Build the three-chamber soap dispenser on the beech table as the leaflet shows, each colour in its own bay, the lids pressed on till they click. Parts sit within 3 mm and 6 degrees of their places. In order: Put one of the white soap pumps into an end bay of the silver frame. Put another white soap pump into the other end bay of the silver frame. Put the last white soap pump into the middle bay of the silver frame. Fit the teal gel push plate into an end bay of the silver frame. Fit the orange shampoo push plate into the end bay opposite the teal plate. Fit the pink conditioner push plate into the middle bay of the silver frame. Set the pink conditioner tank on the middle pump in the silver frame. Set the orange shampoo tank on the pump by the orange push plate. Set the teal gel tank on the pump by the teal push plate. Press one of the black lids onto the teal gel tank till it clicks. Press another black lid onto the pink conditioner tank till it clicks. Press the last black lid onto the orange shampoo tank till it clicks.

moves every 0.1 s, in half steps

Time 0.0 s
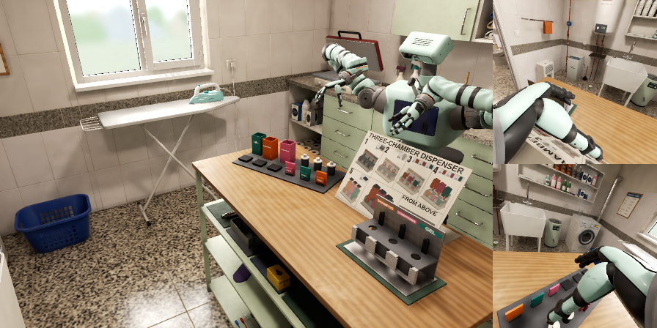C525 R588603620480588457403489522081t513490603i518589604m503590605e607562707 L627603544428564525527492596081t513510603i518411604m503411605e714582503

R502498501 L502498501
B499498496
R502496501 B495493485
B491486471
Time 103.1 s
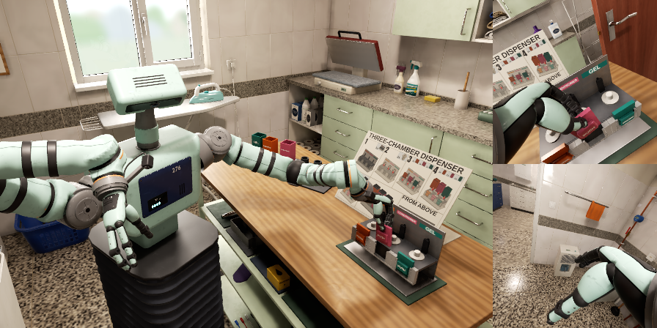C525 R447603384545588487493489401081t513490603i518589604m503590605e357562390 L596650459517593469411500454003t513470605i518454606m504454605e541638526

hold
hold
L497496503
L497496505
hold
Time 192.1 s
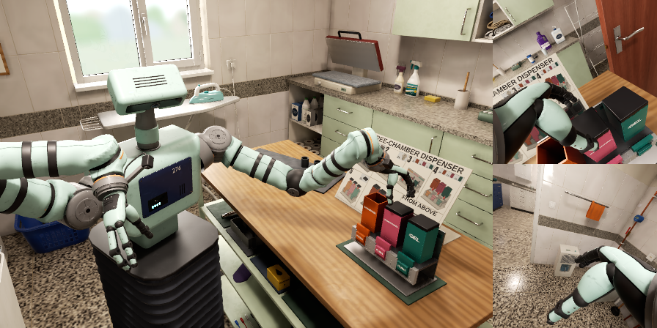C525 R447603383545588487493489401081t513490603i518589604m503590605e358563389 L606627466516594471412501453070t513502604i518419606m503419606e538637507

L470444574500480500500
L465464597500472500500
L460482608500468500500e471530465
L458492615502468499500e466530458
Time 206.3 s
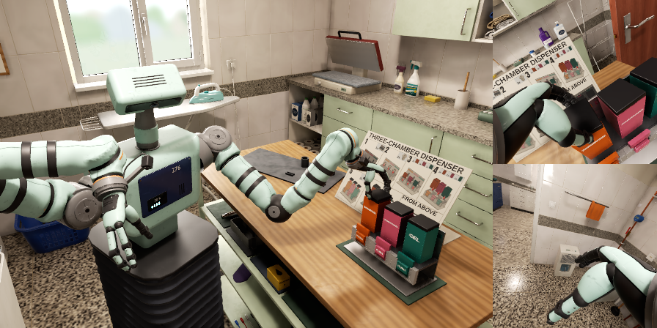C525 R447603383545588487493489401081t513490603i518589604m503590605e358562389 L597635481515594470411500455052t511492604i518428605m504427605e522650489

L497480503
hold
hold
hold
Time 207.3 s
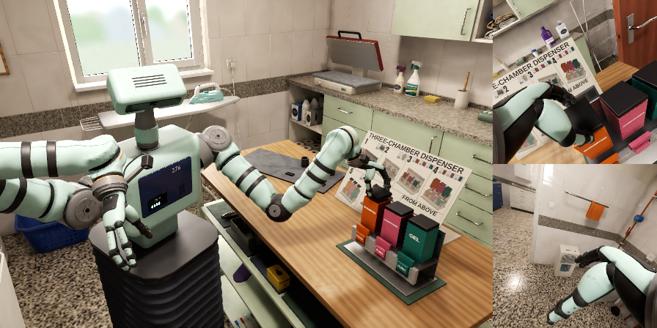C525 R447603383545588487493489401081t513490603i518589604m503590605e358562389 L597634481516594470412499452052t512492604i518428605m504427605e522649488

L501508502
L499508502
L499510502t506458486e500512513
L499508502
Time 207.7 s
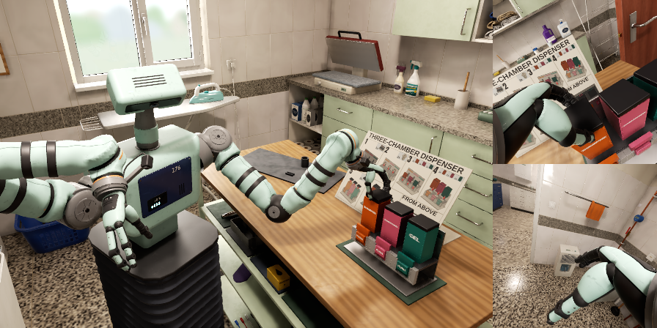C525 R446603383546588487493489401081t513490603i518589604m503590605e358562389 L597636481517594470413500451052t513492604i518428605m504427605e522651489

hold
hold
hold
L500498500
L501490502
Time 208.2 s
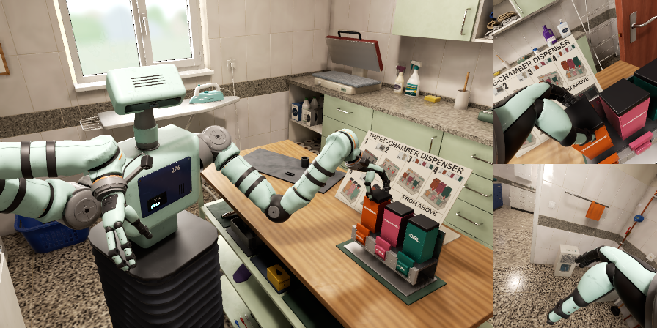C525 R446603383545588487493489401081t513490603i518589604m503590605e358562389 L597636481516594470413500451052t514492604i518428605m504427605e522651489

L499484502
L497480503499500498500
L496486501
L496492501
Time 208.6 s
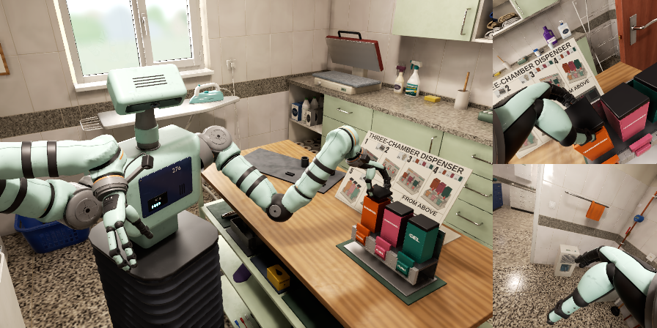C525 R447603383545588487493489401081t513490603i518589604m503590605e358562389 L597633481517594470413500451052t515492604i517428605m503428605e522649488

hold
hold
hold
Lt502458486m500515498
hold
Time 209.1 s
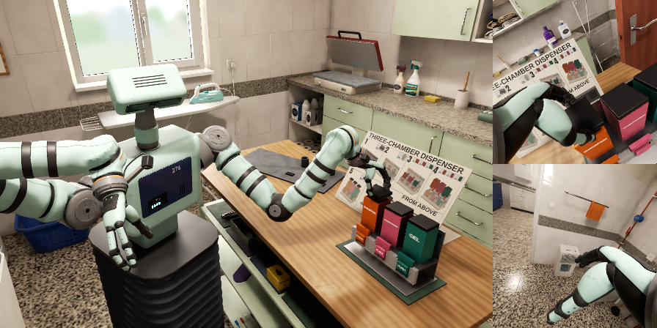C525 R447603383545588487493489401081t513490603i518589604m503590605e358562389 L597633481517594470413500451052t514492604i517428605m503428605e522649488

L499498504
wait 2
L499496502
hold
L498500501500502500500
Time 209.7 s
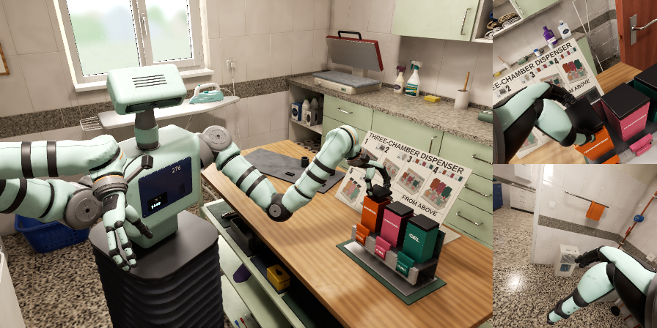C525 R447603383545588487493489401081t513490603i518589604m503590605e358562389 L597633482517594470413500451052t514492604i517428605m503427606e522649488

L498504501501506502500
L498508501501508502500
L499510502
L499510502
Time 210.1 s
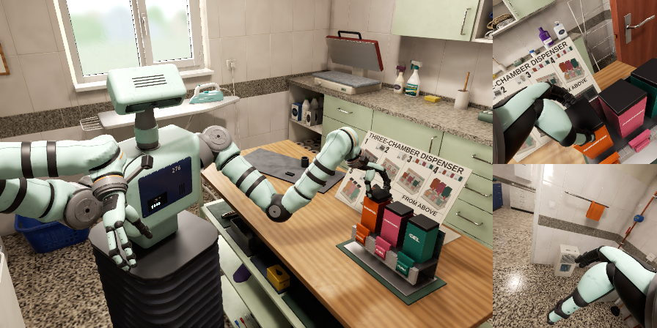C525 R447603383545588487493489401081t513490603i518589604m503590605e358562389 L597635481515594470411500455052t514492604i517428605m503427606e522650489

L499508502
L499506502
Lt501458486
L501506502
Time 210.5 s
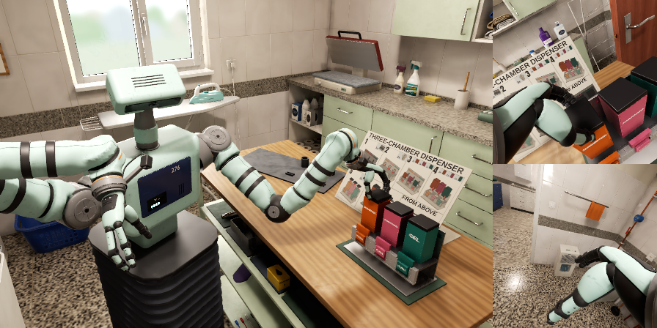C525 R446603383546588487493489401081t513490603i518589604m503590605e358562389 L596636481515594470411500455052t514492604i518428605m503427606e522651490

hold
hold
L501498502
L499492502
L499486502
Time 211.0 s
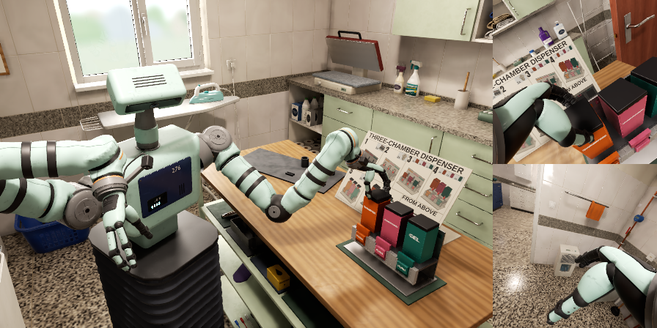C525 R447603383545588487493489401081t513490603i518589604m503590605e358562389 L596635481515594470411500455052t511491604i518428605m503427606e522650489

L499480502499500498500
L497484503
hold
hold
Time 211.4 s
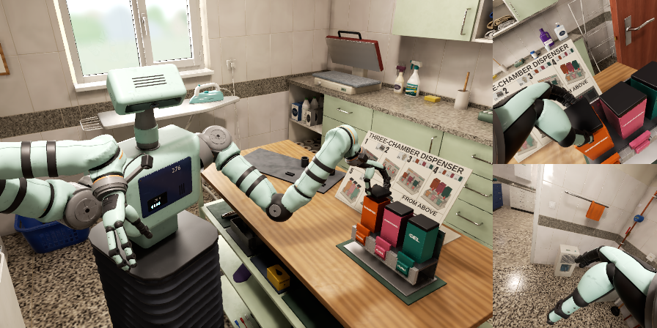C525 R446603383546588487493489401081t513490603i518589604m503590605e358562389 L596633481516594470411500455052t511491604i518428605m503427606e522649488

hold
Le505504511
Lt505458487m501517497e517510537
Le527514561
